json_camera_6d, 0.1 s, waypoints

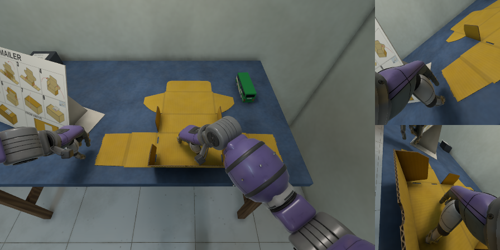R 8 91 652, 1 62 78, -70 -55 45, 63, tips 14 -5 124, 12 101 124, 6 44 73, -10 41 65. L -342 82 612, -1 61 79, -2 79 -61, 19, tips 15 -23 124, 15 -70 126, 6 -43 74, -10 -40 66. Base. Head 0 52. Camera 583, 0 -62 -79
{"right": {"position": [0.008, 0.091, 0.652], "rotation": [-0.713, 0.555, -0.427, -0.701, -0.555, 0.449], "gripper": 0.063, "thumb": [0.014, -0.005, 0.124], "index": [0.012, 0.101, 0.124], "middle": [0.006, 0.044, 0.073], "ring": [-0.010, 0.041, 0.065]}, "left": {"position": [-0.342, 0.082, 0.612], "rotation": [1.000, 0.022, -0.004, -0.020, 0.788, -0.615], "gripper": 0.019, "thumb": [0.015, -0.023, 0.124], "index": [0.015, -0.070, 0.126], "middle": [0.006, -0.043, 0.074], "ring": [-0.010, -0.040, 0.066]}, "base": [0.000, 0.000, 0.000], "head": [-0.002, 0.906]}

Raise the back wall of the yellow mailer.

{"right": {"position": [0.009, 0.100, 0.658], "rotation": [-0.711, 0.554, -0.434, -0.703, -0.527, 0.479], "gripper": 0.060, "thumb": [0.015, -0.004, 0.125], "index": [0.015, 0.098, 0.126], "middle": [0.006, 0.044, 0.073], "ring": [-0.010, 0.041, 0.065]}, "left": {"position": [-0.339, 0.101, 0.634], "rotation": [0.993, 0.102, -0.066, -0.121, 0.775, -0.620], "gripper": 0.018, "thumb": [0.015, -0.023, 0.124], "index": [0.015, -0.070, 0.125], "middle": [0.006, -0.044, 0.074], "ring": [-0.010, -0.040, 0.066]}, "base": [0.000, 0.000, 0.000], "head": [-0.001, 0.900]}
